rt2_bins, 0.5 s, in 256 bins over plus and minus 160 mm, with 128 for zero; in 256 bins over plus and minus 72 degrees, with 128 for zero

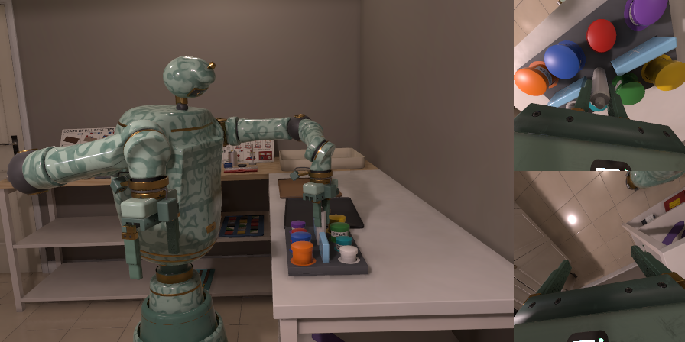R 342 -564 192, 1 0 -100, -1 100 0, 110. L 515 17 99, 1 0 -100, 41 91 1, 26. Base. Camera 797 -1186 490, -37 91 -19, 93 37 -4

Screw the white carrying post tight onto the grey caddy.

0 128 128 128 128 128 128 0 127 127 128 129 129 25 254 128 128 128
